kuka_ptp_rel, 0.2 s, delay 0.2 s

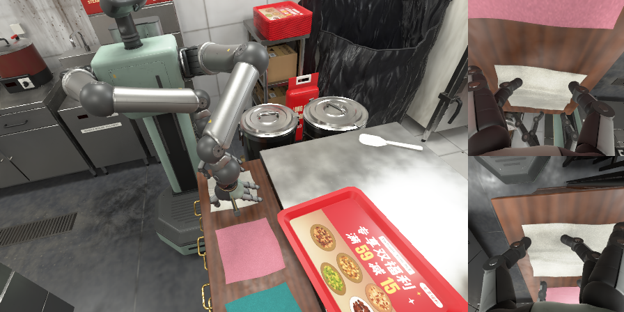R joints 103 -23 -105 84 -72 10 107, 378 201 19, 6 0 -100, 0 100 0, 49, tips 0 -34 145, 23 102 130, 0 32 146, -23 102 130. L joints 110 26 -132 85 -69 35 -126, 525 232 20, -29 0 -96, 1 -100 0, 78, tips 0 48 145, 23 -100 132, 0 -47 146, -23 -102 130. Torso joints 636. Camera 1073 215 729, -74 7 -67, 19 98 -11

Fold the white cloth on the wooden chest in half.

R: PTP_REL {A1 0.43, A2 0.18, A3 0.22, A4 0.24, A5 -0.08, A6 0.38, A7 -0.94}
R: GRIP(49.8)
R: SET_thumb({thumb_x 0.0, thumb_y 4.3, thumb_z 0.1})
R: SET_index({index_x 0.0, index_y 0.5, index_z -1.1})
R: SET_middle({middle_x 0.0, middle_y -3.4, middle_z -0.1})
R: SET_ring({ring_x 0.0, ring_y 0.5, ring_z -1.1})
L: PTP_REL {A1 0.27, A2 0.46, A3 0.17, A4 0.42, A5 -0.25, A6 -0.29, A7 0.96}
L: GRIP(84.4)
L: SET_thumb({thumb_x 0.0, thumb_y -8.6, thumb_z 0.1})
L: SET_middle({middle_x 0.0, middle_y 5.8, middle_z 0.1})
